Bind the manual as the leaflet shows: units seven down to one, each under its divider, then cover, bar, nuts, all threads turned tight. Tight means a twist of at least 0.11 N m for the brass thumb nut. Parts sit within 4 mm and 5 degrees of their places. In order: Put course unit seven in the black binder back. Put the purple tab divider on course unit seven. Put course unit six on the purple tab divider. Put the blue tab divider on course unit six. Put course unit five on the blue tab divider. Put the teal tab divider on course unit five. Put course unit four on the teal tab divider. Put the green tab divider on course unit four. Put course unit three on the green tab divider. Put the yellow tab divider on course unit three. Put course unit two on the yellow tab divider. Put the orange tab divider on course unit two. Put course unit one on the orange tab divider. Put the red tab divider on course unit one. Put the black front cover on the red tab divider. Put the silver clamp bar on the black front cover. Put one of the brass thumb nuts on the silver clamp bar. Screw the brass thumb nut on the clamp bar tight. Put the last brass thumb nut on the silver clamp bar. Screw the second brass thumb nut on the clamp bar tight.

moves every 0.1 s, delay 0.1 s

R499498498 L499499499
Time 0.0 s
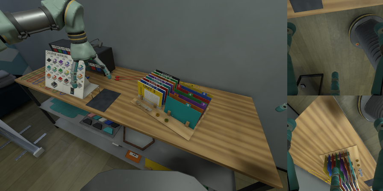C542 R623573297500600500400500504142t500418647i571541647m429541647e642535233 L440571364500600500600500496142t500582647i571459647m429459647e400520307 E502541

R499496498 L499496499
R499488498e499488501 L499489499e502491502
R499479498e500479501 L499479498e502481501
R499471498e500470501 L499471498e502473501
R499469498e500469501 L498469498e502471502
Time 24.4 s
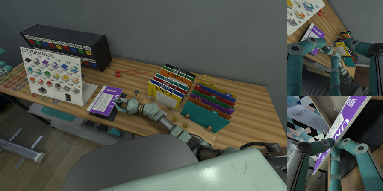C553 R457649353406508532508600498000t500490646i505505645m495505645e556634280 L391554326551549571522413544040t500528647i524486646m476486646e354548217 E487552

R500507500498500494500
R500505499499500495500
R501503499
R501501499500500498500
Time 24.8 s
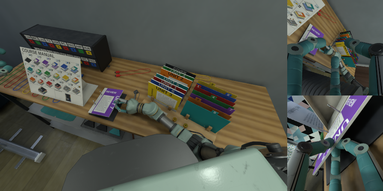C553 R457652354406516532515599496000t500490645i505505645m495504645e558633282 L391554326551549571522413544040t500528647i524486646m476486646e354548217 E487552

hold
hold
hold
hold
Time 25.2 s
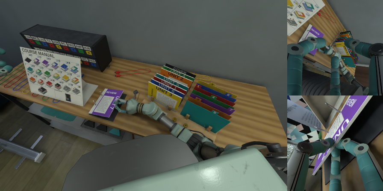C553 R457653353407517532517598496000t500490646i505505645m495505645e559633283 L391554326551549571522413544040t500528647i524486646m476486646e354548217 E487552

R501498499500500500500t500516491i481488486m519488486
R502498499t500501500i499500500m501500500
R503498499t500499500i501501500m499501500
Rt500498499i502501499m498501499
R504498498t500497499i503501499m497501499
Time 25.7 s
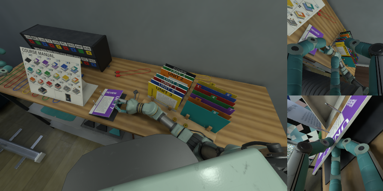C553 R457653354407518532517598496004t500488647i506506647m493506646e559633283 L391554326551549571522413544040t500528647i524486646m476486646e354548217 E487552

R505498498t500492500i508504500m492503500
R509497496t500492501i510504501m491504501
R514495495t500496501i510503501m491503501
R519491493i505501500m493502500
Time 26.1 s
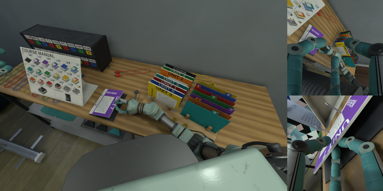C553 R458653353407518532517598496017t500481646i512509646m487509646e560633282 L391554326551549571522413544040t500528647i524486646m476486646e354548217 E487552

R522485493m497500500
R520479493i500499500
R517475494m501499501
R511475496
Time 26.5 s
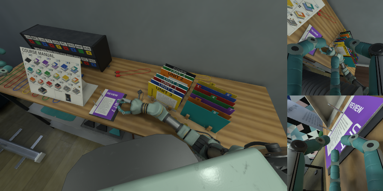C553 R464649351407518532517598496025t500480647i517511646m481511646e567633281 L391554326551549571522413544040t500528647i524486646m476486646e354548217 E487552

R507479497
R504486499m501500500
R502492499
hold
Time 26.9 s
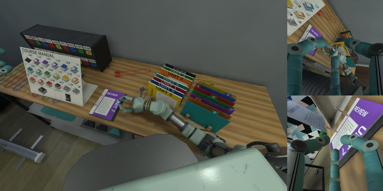C553 R467643350407518532517598496024t500480647i517510647m482510647e572631282 L391554326551549571522413544040t500528647i524486646m476486646e354548217 E487552

hold
hold
R508493498501500498500i499499500m501499500 L503501500499499500500
R516487497502500495500 L504504501497497499500
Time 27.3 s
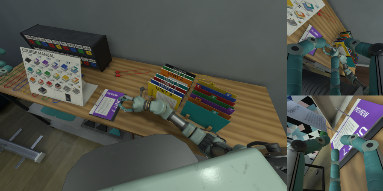C553 R467642350407518532517598496024t500480647i517510647m483510647e572631282 L391554326551549571522413544040t500528647i524486646m476486646e354548217 E487552

R530477494504499490500e530489504 L506508503495496499500
R542468492506499485500 L507511504494494498500
R555462491508498480500 L509515505492493498500
R563459490509498477500 L510519507490491497500
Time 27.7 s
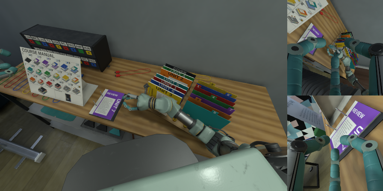C553 R476636349409527532528596500022t500480647i517509646m484509647e580628283 L392557327548552571518415549040t500528647i524486646m476486646e354548219 E487552

R568460489510496474500 L511522508488490497500
R570462488510495473500 L512525509487488496500
R571464489510493471500 L512526510486488496500
R572467488509491471500 L512527510486487496500
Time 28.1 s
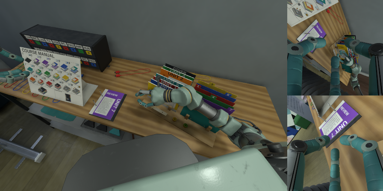C553 R497624345418548532554584512022t500480647i517509646m484509647e599615287 L395565330542559569509422562040t500528647i524486646m476486646e353549223 E487552

R572470488508489470500 L512527510485487496500
R571473487507488470500 L512528510485487496500e501502527
R570475488507487470500 L512528510485487496500e502501528
R569477488506486470500 L512528510486487496500
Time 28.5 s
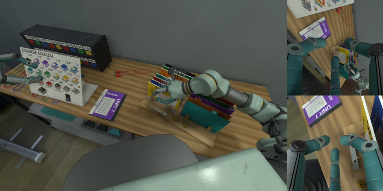C553 R520616342435570529576560526022t500480647i517509646m484509647e618592292 L398574333536568564496433574040t500528647i524486646m476486646e354550230 E487552

R567480489505484470500 L512527510486487496500
R565482488504483470500 L512527510486487496500
R564485489503483470500 L512528511485488496500
R563487489503483471500 L512528511485488496500
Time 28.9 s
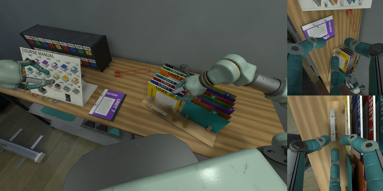C553 R539611338453585525585535540022t500480647i516509646m484509647e628572290 L401583336531575558484444581040t500528647i524486646m476486646e355551238 E487552

R562489489502482471500 L511528511485488496500
R561491489501481472500 L511527510486487496500
R560495489500480472500 L510525509487488496500
R559498490500480472500 L510524508488489496500
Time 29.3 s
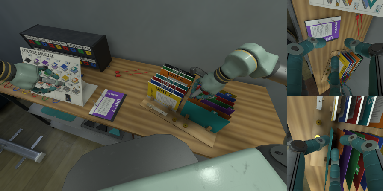C553 R560608335477595521582507557022t500480647i516509646m484509647e632560286 L404592340528583549470459586040t500528647i524486646m476486646e357553248 E487552

R556502490500481473500 L508520507489491497500
R551504491499482476500 L507517506491492497500
R541505492499486480500 L506513505493493498500
R530504494499489485500 L504511503494495498500
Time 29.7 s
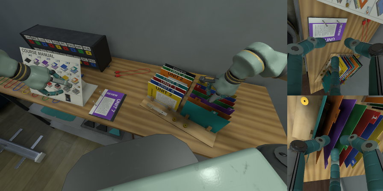C553 R580608332504598518564483575022t500480647i516509646m484509647e635555281 L407600342526588540458473587040t500528647i524486646m476486646e359555255 E487552

R518502496 L503506502
hold
L500500499500499500500
R500499498
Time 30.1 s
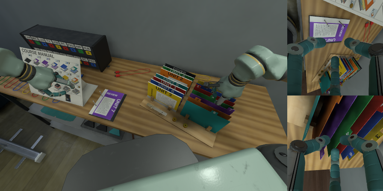C553 R587609331513598518557478579022t500480647i516509646m484509647e636553278 L408603343526589537455477586040t500528647i524486646m476486646e361556258 E487552

hold
hold
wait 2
R499500499 L499499499
L498499499
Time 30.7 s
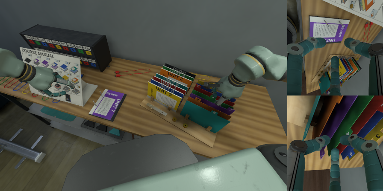C553 R586609330513597518557478579022t500480647i517509646m484509647e636553278 L408603343526589538455477586040t500528647i524486646m476486646e361556258 E487552

hold
R499499498
hold
hold
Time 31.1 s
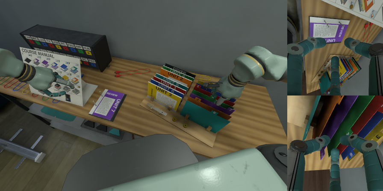C553 R586610330513597518557478579022t500480647i517509646m484509647e636553278 L408603343526589538455477586040t500528647i524486646m476486646e361556258 E487552

hold
R501502501497500502500
R503506503494499504500
R505512506490499508500
R507518507487499510500
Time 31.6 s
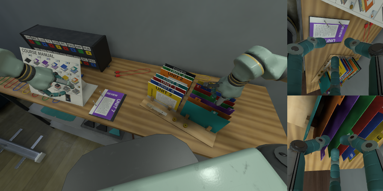C553 R586610331511598516557481580022t500480647i517509646m484509647e636553279 L408603343526589538455476586040t500528647i524486646m476486646e361556258 E487552

R507521507488500509500
R505523505490500507500
R503521502
R501519500
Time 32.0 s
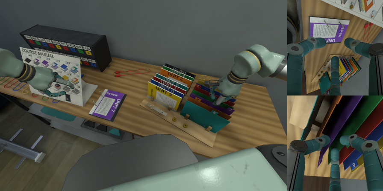C553 R588617333502600503557497582022t500480647i517509646m484509647e635555279 L408603343526589538455477586040t500528647i524486646m476486646e361556258 E487552

R500514499
R499510499
hold
hold
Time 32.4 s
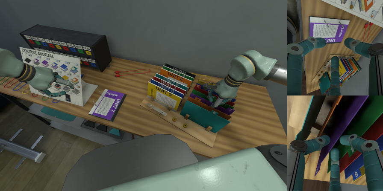C553 R588623333500600500557500582022t500480647i517509646m484509647e635557280 L408603343526589538455476586040t500528647i524486646m476486646e361556258 E487552

hold
hold
Rt500505500i496498500m505497500
hold
Rt500505500i496498500m505497500
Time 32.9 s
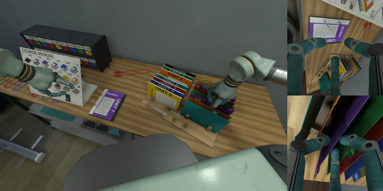C553 R588623333500600501557500582021t500481647i516509647m484509647e635557280 L408603343526589538455476586040t500528647i524486646m476486646e361556258 E487552

Rt500506500i496498500m506497499
Rt500505500i496498500m506497499
Rt500505500i496498500m505497500
Rt500506500i495497500m504497500
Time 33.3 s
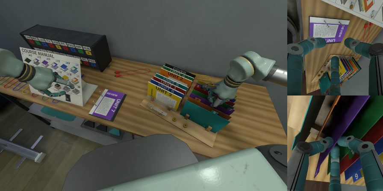C553 R588623333500600501557500582007t500489647i511506647m491505647e635557280 L408603343526589538455476586040t500528647i524486646m476486646e361556258 E487552

Rt500501500i495497500m500500499
Rt500500499i495497500m499500499
Rt500508496i493495495m509494495
Rt500521488i479487483m524486484
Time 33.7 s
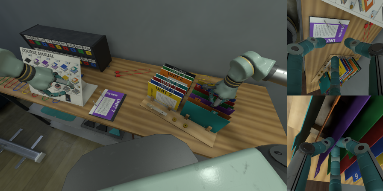C553 R588623333500600501557499582003t500490648i507505648m492505647e635557280 L408603343526589538455476586040t500528647i524486646m476486646e361556258 E487552

Rt500531479i468481468m534480469
Rt500532476i465479463m536478463
Ri466480465
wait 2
R500495499
R500490499
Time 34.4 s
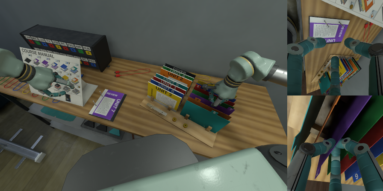C553 R588623333500600501557500582000t500493646i506504646m496504646e635557280 L408603343526589538455476586040t500528647i524486646m476486646e361556258 E487552

R500481499
R500473499
R500462499
R500453498
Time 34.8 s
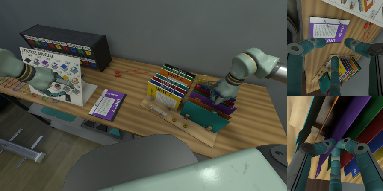C553 R588620333500600501558500582000t500493646i506504646m496504646e635556280 L408603343526589538455477586040t500528647i524486646m476486646e361556258 E487552

R500443498
R500436499
R499431499
R498429498499500501500
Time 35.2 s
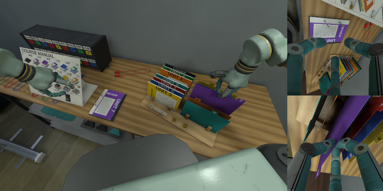C553 R588603333500600501557499582000t500493646i506504646m496504646e635553280 L408603343526589538455476586040t500528647i524486646m476486646e361556258 E487552

R493433494499501503500
R486441488498504506500e493486514 Le501501503
R473458479496507511500e496489508
R462475471494511516500
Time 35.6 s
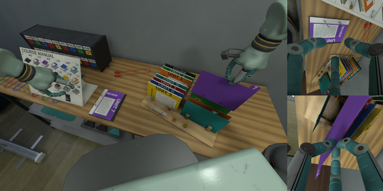C553 R587582332497600500558501581000t500493646i506504646m496504646e633550285 L408603343526589538455477586040t500528647i524486646m476486646e361556258 E487552

R449493468492513521500
R441505469491515525500
R434514474490517527500
R430520480490518528500
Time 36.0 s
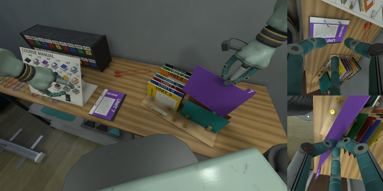C553 R572577324478597495566518573000t500493646i506504646m496504646e633549285 L408603343526589538455476586040t500528647i524486646m476486646e361556258 E487552

R427524486490518528500
R426527491490518528500
R426529496490517528500e495530508
R427530499491517528500e491537511
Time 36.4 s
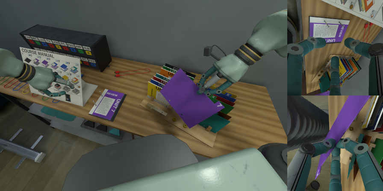C553 R549584319450586493569545557000t500493646i506504646m496504646e634554284 L408603343526589538455476586040t500528647i524486646m476486646e361556258 E487552

R428532502491517527500
R429534505492517526500
R430535508492516526500
R430536511492516525500
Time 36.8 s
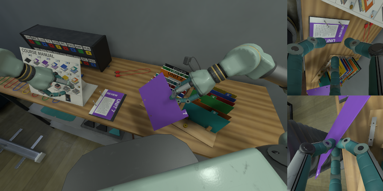C553 R526593320427568496561569539000t500493646i506504646m496504646e630566289 L408603343526589538455476586040t500528647i524486646m476486646e361556258 E487552

R431537514492515524500
R432538516492515523500
R433539518493515523500
R434540520493515522500
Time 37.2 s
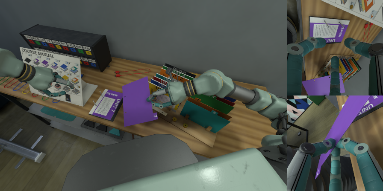C553 R504604325412546504546586523000t500493646i506504646m496504646e619588293 L408603343526589538455477586040t500528647i524486646m476486646e361556258 E487552

R436541523494514521500
R437542526494513520500
R439544530494513519500
R442544532494512518500
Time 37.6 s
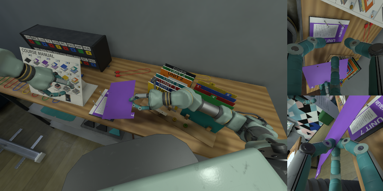C553 R483616333404525515527596511000t500493646i506504646m496504646e601611291 L408603343526589538455477586040t500528647i524486646m476486646e361556258 E487552

R447544533495512516500
R453543531496510513500
R464540525497509510500
R475534518498506507500
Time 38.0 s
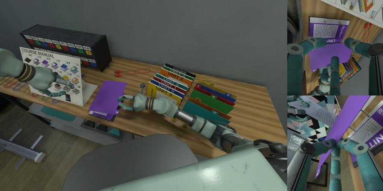C553 R466629343404508525509600502000t500493646i506504646m496504646e580625288 L408603343526589538454477586040t500528647i524486646m476486646e361556258 E487552

R487526509
R495517504
hold
R501504500500501500500
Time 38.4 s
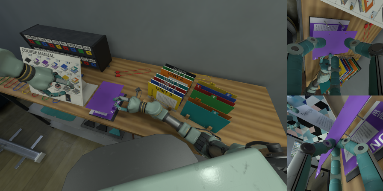C553 R459638348405503530503600500000t500493646i506504646m496504646e567632283 L408603343526589538454477586040t500528647i524486646m476486646e361556258 E487552

R501500499
hold
hold
hold
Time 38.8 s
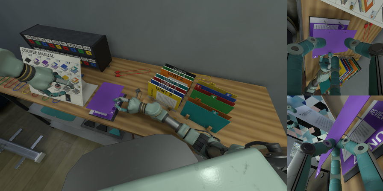C553 R459640348405503530503600500000t500493646i506504646m496504646e566632282 L408603343526589538455477586040t500528647i524486646m476486646e361556258 E487552

hold
R502498499
hold
R503498500
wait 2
R501498499
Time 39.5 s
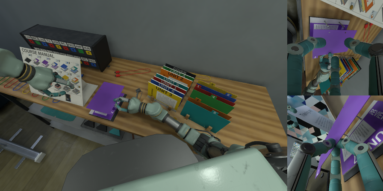C553 R459640349405503531503600500000t500493646i506504646m496504646e567632282 L408603343526589538455477586040t500528647i524486646m476486646e361556258 E487552

hold
R500499499
R498501500499500500500
R494504501
R492505502498500499500
R491506502498500499500
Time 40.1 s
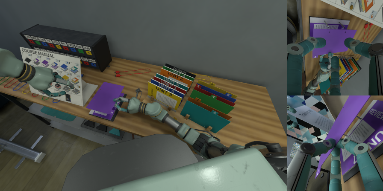C553 R459640349405504531504600500000t500493646i506504646m496504646e566632282 L408603343526589538455477586040t500528647i524486646m476486646e361556258 E487552

R495506502
R498506500
R501505500
R501503500
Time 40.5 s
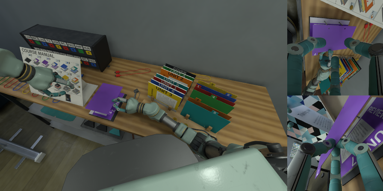C553 R456643350405505530505600498000t500493646i506504646m496504646e563632283 L408603343526589538454477586040t500528647i524486646m476486646e361556258 E487552

R500501501
R499500500
R499500499
R500500498
